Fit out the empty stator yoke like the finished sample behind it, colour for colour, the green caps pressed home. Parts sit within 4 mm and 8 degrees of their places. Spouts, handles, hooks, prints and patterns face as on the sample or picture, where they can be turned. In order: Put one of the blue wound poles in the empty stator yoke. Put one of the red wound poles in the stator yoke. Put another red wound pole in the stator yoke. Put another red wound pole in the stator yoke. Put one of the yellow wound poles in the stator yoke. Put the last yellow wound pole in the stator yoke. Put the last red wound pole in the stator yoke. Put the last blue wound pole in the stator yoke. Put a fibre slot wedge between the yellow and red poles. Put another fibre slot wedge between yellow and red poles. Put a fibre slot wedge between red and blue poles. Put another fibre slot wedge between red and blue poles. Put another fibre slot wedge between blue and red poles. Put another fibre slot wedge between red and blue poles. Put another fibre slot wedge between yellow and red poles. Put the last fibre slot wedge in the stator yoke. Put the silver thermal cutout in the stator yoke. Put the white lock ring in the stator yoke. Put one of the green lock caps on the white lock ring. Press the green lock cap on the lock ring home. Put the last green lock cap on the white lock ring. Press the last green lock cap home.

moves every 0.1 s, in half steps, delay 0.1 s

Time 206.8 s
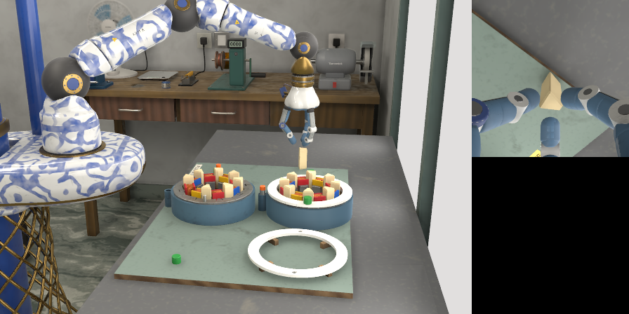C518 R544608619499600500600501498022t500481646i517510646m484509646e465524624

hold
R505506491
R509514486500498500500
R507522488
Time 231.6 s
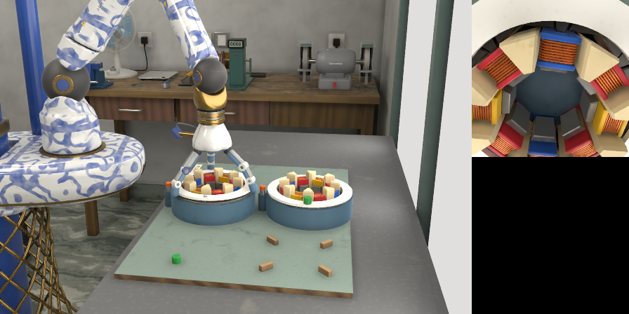C518 R485615551500600500582499558142t500401635i585549636m415550635e447492589

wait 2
Rt500506503i493495504m508495505
Rt500502501i497498502m503498502
R500498500t500499500i501500500m499500500
Rt500499499i501501499m499501499
Rt500498499i501501499m498501499
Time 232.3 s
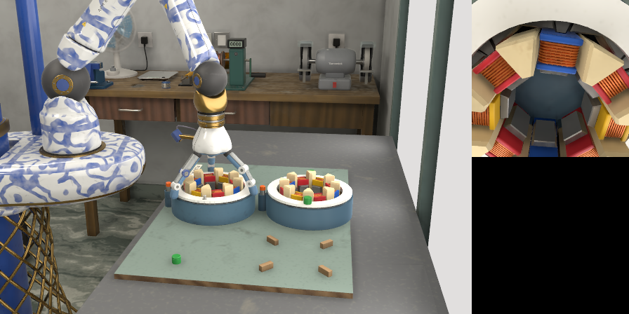C518 R485616551500600500582500557142t500400635i586550635m414550635e448492589

Rt500498498i502501499m498501499
Rt500495496i506504496m495503497
Rt500493494i508505494m493504495
Rt500494495
Rm496502497
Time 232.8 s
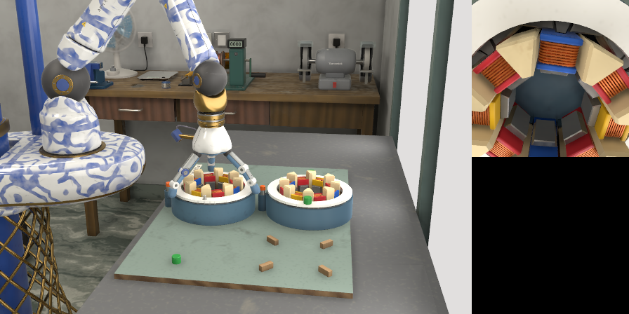C518 R485616551500600500582500557142t500395630i592553631m408553631e447492589

hold
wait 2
R500494500
R500488500
R500482500
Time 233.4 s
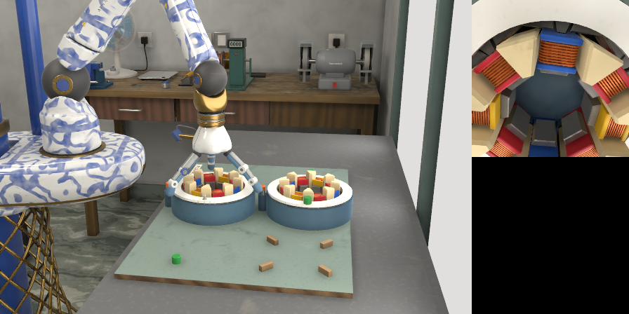C518 R485616551500600500582500557142t500391627i594555629m404556628e447492589

R499480502
R500486500
R500494500
hold
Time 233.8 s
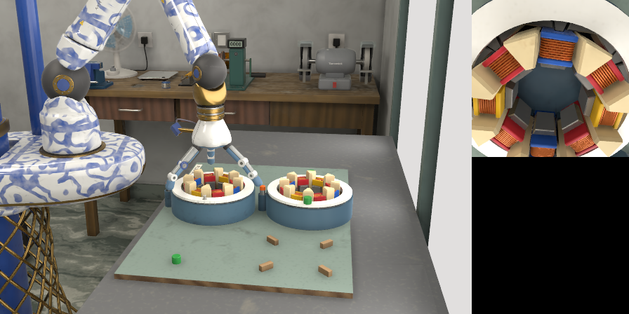C518 R485612551500600500582499557142t500391627i594555629m404556628e445490589

hold
R500492500t500505504i495497504m505497504
R499482502t500510509i490494508m511494508
R499470507t500511509i489493508m511493508e480488515
